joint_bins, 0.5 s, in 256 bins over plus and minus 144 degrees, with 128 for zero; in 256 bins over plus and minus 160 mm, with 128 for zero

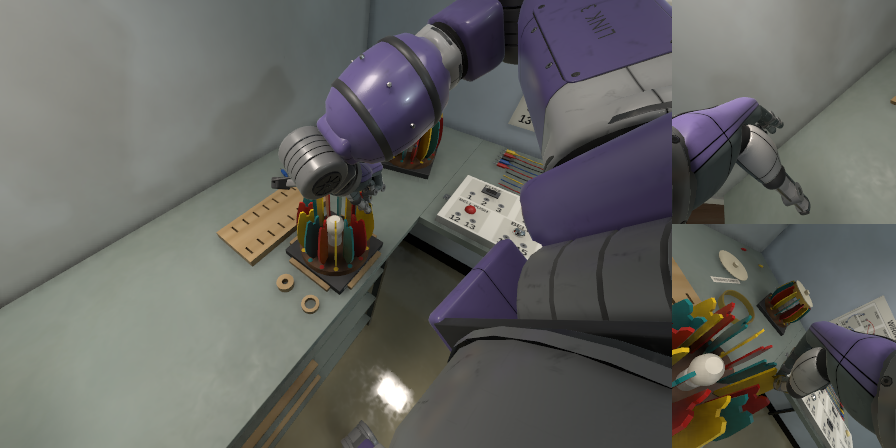R joints 135 52 -140 131 67 -103 133, 350 -340 186, -24 -26 -94, 46 -88 13, 0, tips 16 40 124, 17 53 126, 7 45 62, -10 44 55. L joints 100 65 -45 119 76 -100 45, 448 271 412, 0 0 -100, -100 0 0, 96, tips 15 12 123, 21 -106 124, 4 -106 125, -13 -107 122. Torso joints 489. Base. Head -41 49. Camera 114 -51 557, 49 -42 -76, -65 -76 0

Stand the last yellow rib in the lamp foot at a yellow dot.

127 128 128 128 127 128 128 0 128 128 128 129 126 127 128 128 128 128 128 128 128 128 128 128 128 128 128 255 128 128 128 128 128 128 128 128 128 128 128 128 128 128 128 128 128 128
